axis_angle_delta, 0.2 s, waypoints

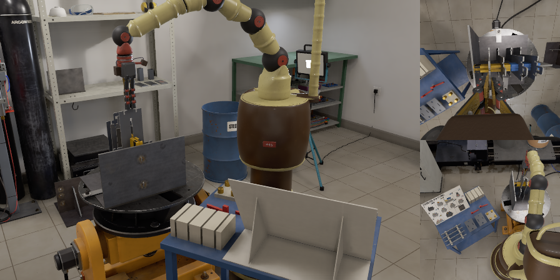R 486 -571 1023, -1 1 -100, -69 -73 1, 5. Base. Camera 1953 131 1439, -91 -22 -34, -23 97 -1

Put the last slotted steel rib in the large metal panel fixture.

position: 0.0 0.0 -3.5; rotation: 0.51 0.86 -0.03 0.1; gripper: 0.0
base: 0.0 0.0 0.0
